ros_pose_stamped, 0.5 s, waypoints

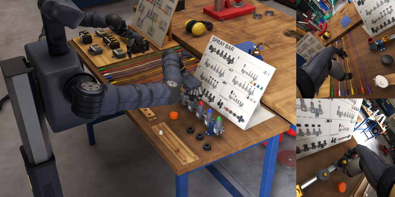R 612 -15 951, 0 0 -100, 56 -83 0, 22, tips 9 28 123, 23 67 125, 6 63 124, -10 43 56, -22 41 51. L 495 326 1063, 0 0 -100, -98 -18 0, 60, tips 15 -9 124, 24 -84 125, 6 -85 126, -10 -40 66, -21 -39 60. Base. Camera -231 -1348 1985, 35 76 -55, 89 -45 -5
right_pose: {position: {x: 0.6121, y: -0.0152, z: 0.9513}, orientation: {x: 0.957, y: 0.290, z: 0.000, w: 0.002}}
right_gripper: {position: 0.0221}
right_thumb: {thumb_x: 0.0089, thumb_y: 0.0277, thumb_z: 0.1234}
right_index: {index_x: 0.0233, index_y: 0.0666, index_z: 0.1248}
right_middle: {middle_x: 0.0062, middle_y: 0.0629, middle_z: 0.1242}
right_ring: {ring_x: -0.0099, ring_y: 0.0427, ring_z: 0.0560}
right_little: {little_x: -0.0217, little_y: 0.0414, little_z: 0.0511}
left_pose: {position: {x: 0.4945, y: 0.3263, z: 1.0629}, orientation: {x: -0.769, y: 0.639, z: -0.002, w: 0.002}}
left_gripper: {position: 0.0604}
left_thumb: {thumb_x: 0.0147, thumb_y: -0.0090, thumb_z: 0.1244}
left_index: {index_x: 0.0239, index_y: -0.0840, index_z: 0.1254}
left_middle: {middle_x: 0.0059, middle_y: -0.0846, middle_z: 0.1255}
left_ring: {ring_x: -0.0103, ring_y: -0.0402, ring_z: 0.0662}
left_little: {little_x: -0.0212, little_y: -0.0395, little_z: 0.0598}
base: {forward: 0.0000, left: 0.0000, turn_left: 0.000}

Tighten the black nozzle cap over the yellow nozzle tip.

right_pose: {position: {x: 0.6132, y: -0.0142, z: 0.9502}, orientation: {x: 0.963, y: 0.269, z: 0.001, w: 0.000}}
right_gripper: {position: 0.0065}
right_thumb: {thumb_x: 0.0265, thumb_y: 0.0506, thumb_z: 0.1157}
right_index: {index_x: 0.0213, index_y: 0.0546, index_z: 0.1208}
right_middle: {middle_x: 0.0059, middle_y: 0.0559, middle_z: 0.1214}
right_ring: {ring_x: -0.0100, ring_y: 0.0429, ring_z: 0.0558}
right_little: {little_x: -0.0212, little_y: 0.0409, little_z: 0.0517}
left_pose: {position: {x: 0.4962, y: 0.3272, z: 1.0619}, orientation: {x: -0.769, y: 0.639, z: -0.001, w: 0.001}}
left_gripper: {position: 0.0601}
left_index: {index_x: 0.0239, index_y: -0.0842, index_z: 0.1254}
left_middle: {middle_x: 0.0059, middle_y: -0.0847, middle_z: 0.1255}
left_ring: {ring_x: -0.0103, ring_y: -0.0402, ring_z: 0.0661}
left_little: {little_x: -0.0217, little_y: -0.0393, little_z: 0.0592}
base: {forward: -0.0001, left: 0.0000, turn_left: 0.000}
